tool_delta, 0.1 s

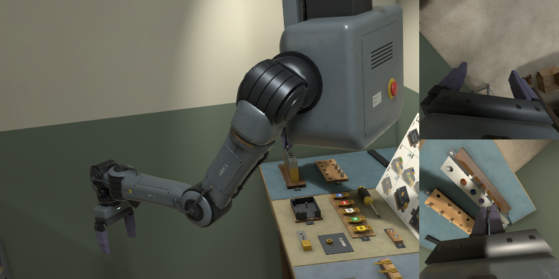R 229 650 1924, 0 100 0, -87 0 49, 10. L -349 683 1333, 0 100 0, -59 0 -81, 94. Camera 777, -4 29 96, 99 12 0

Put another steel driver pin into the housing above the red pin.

R500500507500500500490 L500500500500500500500
